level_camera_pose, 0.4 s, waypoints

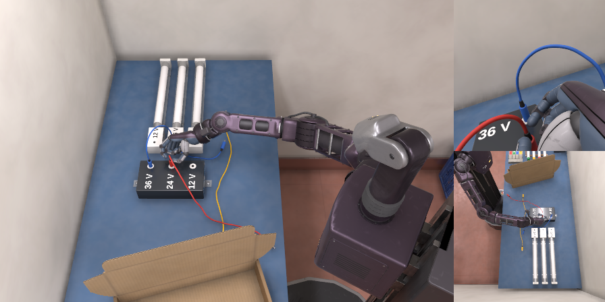R -190 1128 775, -44 55 -71, -86 -3 51, 7, tips 15 25 90, 15 54 92, 5 36 59, -8 35 51, -18 34 47. Base. Camera 1211, -1 81 58, 100 1 0
R452782444456555429414497551007t500500500i500500500m500500500r500500500l500500500 B500500500

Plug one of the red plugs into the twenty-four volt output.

R452782444456555429414497551000t499504501i500493499m500500502r500499505l501499504
